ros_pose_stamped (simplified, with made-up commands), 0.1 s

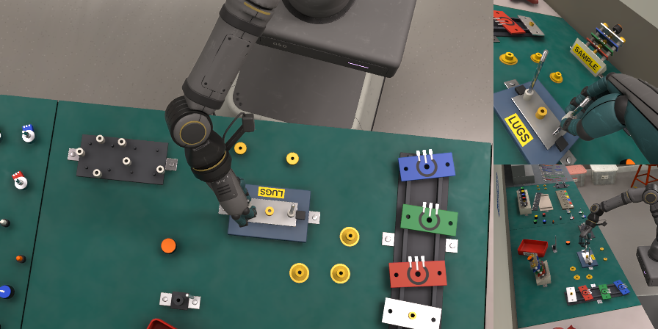R 512 -14 73, -8 25 -96, 87 49 6, 5, tips 13 31 104, 18 50 105, 3 48 104. Base. Camera 703 50 1344, -20 -6 -98, -27 96 -1
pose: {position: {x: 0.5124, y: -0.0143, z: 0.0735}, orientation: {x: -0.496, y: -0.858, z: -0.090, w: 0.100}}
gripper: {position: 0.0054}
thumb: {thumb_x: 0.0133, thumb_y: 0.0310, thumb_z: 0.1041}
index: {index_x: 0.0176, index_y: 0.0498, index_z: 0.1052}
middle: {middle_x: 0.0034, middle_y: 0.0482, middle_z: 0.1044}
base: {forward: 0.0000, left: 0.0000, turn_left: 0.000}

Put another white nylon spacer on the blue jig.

pose: {position: {x: 0.5126, y: -0.0155, z: 0.0394}, orientation: {x: -0.494, y: -0.856, z: -0.099, w: 0.115}}
gripper: {position: 0.0000}
thumb: {thumb_x: 0.0133, thumb_y: 0.0380, thumb_z: 0.1021}
index: {index_x: 0.0171, index_y: 0.0439, index_z: 0.1029}
middle: {middle_x: 0.0034, middle_y: 0.0459, middle_z: 0.1032}
